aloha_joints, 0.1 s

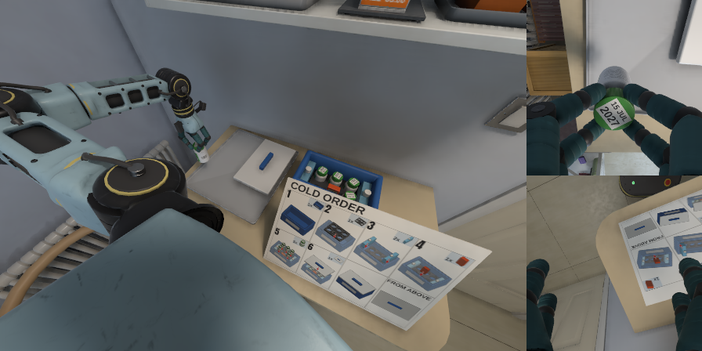R joints 116 68 -81 120 116 -113 -32, 352 -258 388, 0 0 -100, 0 100 0, 112, tips 19 -66 131, 19 66 131, -19 66 131, -19 -66 131. L joints 73 118 -85 109 -86 78 -79, 265 569 175, 0 0 -100, 34 -94 0, 14, tips 19 15 130, 19 -15 130, -19 -16 130, -19 15 130. Torso joints 783. Base. Head 46 53. Camera 103 54 625, 42 43 -80, 72 -70 0
[1.279, 2.054, -1.475, 1.896, -1.499, 1.368, -1.378, 0.13, 0.019, 0.015, 0.130, 0.019, -0.015, 0.130, -0.019, -0.016, 0.130, -0.019, 0.015, 0.130, 2.019, 1.188, -1.416, 2.095, 2.029, -1.965, -0.557, 1.00, 0.019, -0.066, 0.131, 0.019, 0.066, 0.131, -0.019, 0.066, 0.131, -0.019, -0.066, 0.131, 0.783, 0.000, 0.000, 0.000, 0.801, 0.924]

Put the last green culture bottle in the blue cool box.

[1.323, 2.013, -1.339, 1.962, -1.468, 1.540, -1.252, 0.00, 0.019, 0.010, 0.127, 0.019, -0.006, 0.127, -0.019, -0.006, 0.127, -0.019, 0.004, 0.126, 2.018, 1.188, -1.417, 2.094, 2.027, -1.964, -0.559, 1.00, 0.019, -0.066, 0.131, 0.019, 0.066, 0.131, -0.019, 0.066, 0.131, -0.019, -0.066, 0.131, 0.783, 0.000, 0.000, 0.000, 0.800, 0.923]
